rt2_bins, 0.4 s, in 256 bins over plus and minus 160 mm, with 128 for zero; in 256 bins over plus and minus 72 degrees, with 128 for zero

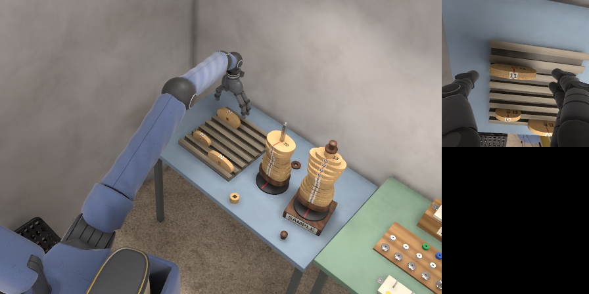R -106 -1262 134, -4 -3 -100, -92 38 2, 146, tips 0 -86 176, 15 83 178, -15 83 178. Base. Camera -445 397 1645, 15 -67 -73, -96 -29 7

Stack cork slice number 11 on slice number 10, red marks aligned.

0 128 126 126 130 126 130 10 128 128 128 128 128 128 128 128 128 128 128 128
